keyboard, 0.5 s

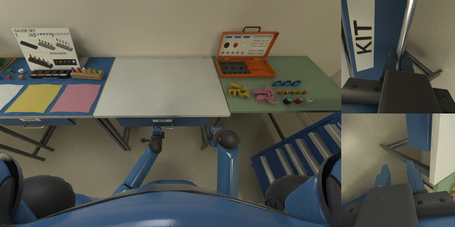R 218 659 300, 0 87 48, 0 -48 87, 36. L -85 803 416, -1 58 81, 1 81 -58, 12. Base. Head 0 56. Camera 1499, 0 83 56, 100 0 0

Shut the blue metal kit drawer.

L> f1 w5 x3
